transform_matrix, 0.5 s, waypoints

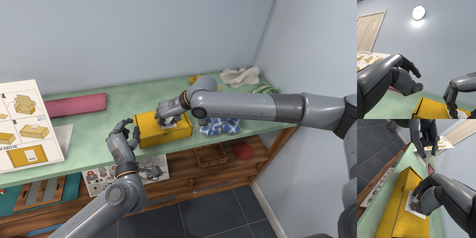R 572 -57 901, 31 4 -95, 13 99 8, 17, tips 16 31 123, 25 64 125, 6 64 125, -14 64 121. L 513 69 969, 91 -31 -26, -40 -61 -68, 6, tips 17 -31 124, 25 -62 124, 6 -44 75, -13 -40 66. Base. Camera 127 -14 1395, 67 -13 -73, -19 -98 0
right matrix: -0.941 0.126 0.313 0.572 0.144 0.989 0.035 -0.057 -0.305 0.079 -0.949 0.901; gripper: 0.017; thumb: 0.016 0.031 0.123; index: 0.025 0.064 0.125; middle: 0.006 0.064 0.125; ring: -0.014 0.064 0.121
left matrix: -0.054 -0.404 0.913 0.513 -0.726 -0.612 -0.314 0.069 0.686 -0.679 -0.260 0.969; gripper: 0.006; thumb: 0.017 -0.031 0.124; index: 0.025 -0.062 0.124; middle: 0.006 -0.044 0.075; ring: -0.013 -0.040 0.066
base: 0.000 0.000 0.000

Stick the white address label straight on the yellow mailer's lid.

right matrix: -0.943 0.130 0.307 0.573 0.146 0.989 0.030 -0.071 -0.299 0.073 -0.951 0.940; gripper: 0.060; thumb: 0.018 0.007 0.123; index: 0.027 0.083 0.125; middle: 0.006 0.084 0.125; ring: -0.016 0.081 0.121
left matrix: -0.053 -0.405 0.913 0.521 -0.726 -0.612 -0.314 0.110 0.686 -0.679 -0.261 0.997; gripper: 0.032; thumb: 0.017 -0.013 0.124; index: 0.026 -0.080 0.125
